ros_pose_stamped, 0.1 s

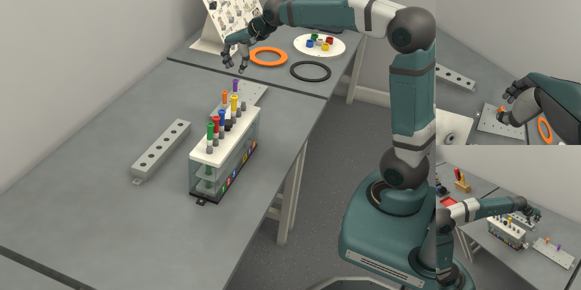R 594 -118 243, 4 -1 -100, 97 -25 4, 29, tips 15 24 124, 24 68 125, 6 69 125. Base. Camera 24 1015 938, 38 -69 -62, -87 -49 2
pose: {position: {x: 0.5943, y: -0.1179, z: 0.2433}, orientation: {x: 0.790, y: 0.613, z: 0.013, w: 0.014}}
gripper: {position: 0.0292}
thumb: {thumb_x: 0.0149, thumb_y: 0.0245, thumb_z: 0.1244}
index: {index_x: 0.0237, index_y: 0.0685, index_z: 0.1251}
middle: {middle_x: 0.0060, middle_y: 0.0688, middle_z: 0.1253}
base: {forward: 0.0000, left: 0.0000, turn_left: 0.000}

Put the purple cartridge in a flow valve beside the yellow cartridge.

pose: {position: {x: 0.6167, y: -0.1646, z: 0.2213}, orientation: {x: 0.808, y: 0.589, z: 0.012, w: 0.020}}
thumb: {thumb_x: 0.0147, thumb_y: 0.0246, thumb_z: 0.1243}
middle: {middle_x: 0.0060, middle_y: 0.0695, middle_z: 0.1252}
base: {forward: 0.0001, left: 0.0000, turn_left: -0.001}
